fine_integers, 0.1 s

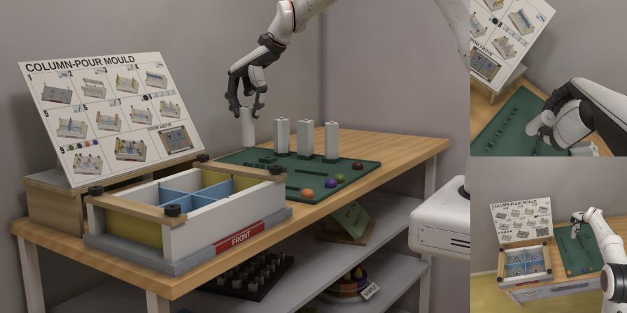R 767 -136 198, 1 0 -100, 100 1 1, 31, tips 22 40 176, 33 94 178, 9 91 177, -14 60 80, -31 60 72. Base. Camera -125 1073 426, 60 -77 -23, -79 -61 -4
76655,-13582,19766,22056,22236,120,3095,2169,3999,17626,3347,9388,17755,871,9060,17739,-1409,6004,8000,-3108,5959,7234,0,0,0

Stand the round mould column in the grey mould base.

75134,-8414,21170,22208,22249,69,1606,2363,6091,17029,3187,8327,17455,800,8031,17353,-1493,6135,7933,-3059,5960,7235,5,-9,-1
